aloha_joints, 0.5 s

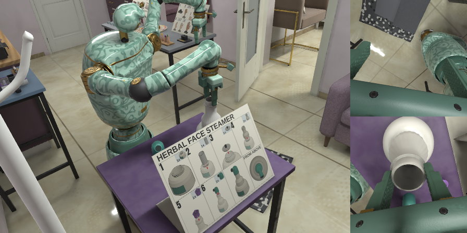R joints 109 19 -73 69 -146 140 124, 608 -126 224, 0 -1 -100, 79 -61 0, 46. L joints 37 134 -15 118 163 -100 41, 339 440 287, 0 0 -100, 0 -100 0, 110. Torso joints 210. Base. Camera 954 -1026 792, -42 72 -55, 89 44 -10
[0.651, 2.344, -0.267, 2.066, 2.836, -1.738, 0.714, 1.00, 1.907, 0.331, -1.282, 1.204, -2.552, 2.443, 2.168, 0.42, 0.210, 0.000, 0.000, 0.000]

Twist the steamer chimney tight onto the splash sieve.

[0.651, 2.344, -0.267, 2.066, 2.836, -1.738, 0.714, 1.00, 1.883, 0.325, -1.243, 1.204, -2.616, 2.486, 2.439, 0.55, 0.210, 0.000, 0.000, 0.000]
